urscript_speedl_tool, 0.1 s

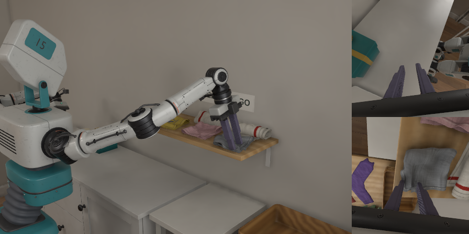R 212 476 1250, 29 96 1, 66 -20 72, 34. L -584 632 1876, 41 85 -34, -22 -26 -94, 30. Base. Camera 839, 0 29 96, 100 1 0

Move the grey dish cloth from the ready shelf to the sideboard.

speedl(in_tool([-0.003, -0.002, 0.005, 0.00, 0.00, 0.00]), a=5) # right
rq_move(194) # right
speedl(in_tool([0.000, 0.000, 0.000, 0.00, 0.00, 0.00]), a=5) # left
rq_move(194) # left
set_base([0.000, 0.000, 0.00])
